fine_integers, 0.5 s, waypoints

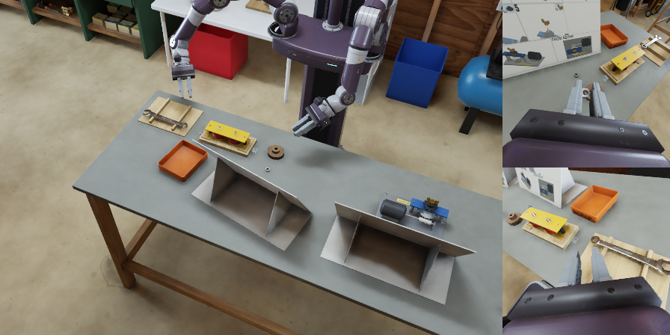R 466 -455 112, 67 46 -58, 57 -82 1, 23. L 507 52 146, 60 -60 -54, -71 -70 -1, 18. Base. Camera 1776 410 1452, -60 -26 -76, -40 91 1
46606,-45456,11189,-24587,-7801,-12630,2275,50658,5217,14647,22785,-9651,12608,1821,0,0,0

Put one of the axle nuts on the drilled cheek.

46589,-45162,11335,-24610,-7826,-12630,2275,50639,5525,14642,22763,-9627,12613,0,118,-2774,1
